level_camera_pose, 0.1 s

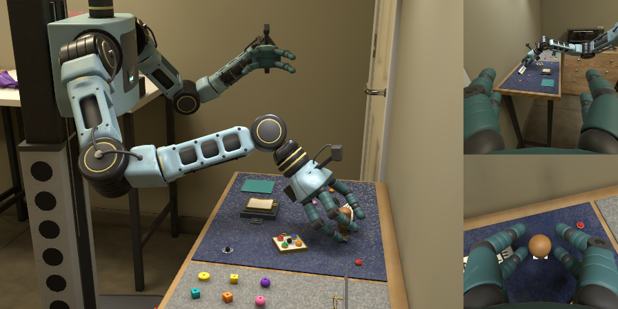R 210 432 843, 65 69 -32, -45 0 -90, 35, tips 19 -26 131, 19 26 131, -19 26 131, -19 -26 131. L 101 239 1431, -2 7 -100, -100 4 2, 112, tips 19 66 131, 19 -66 131, -19 -66 131, -19 66 131. Camera 467, 0 33 94, 100 0 0
R553608461565569468455500410035t500500500i500500500m500500500r500500500 L525560608498507400400504502112t500500500i500500500m500500500r500500500

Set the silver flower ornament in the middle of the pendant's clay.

R552608461
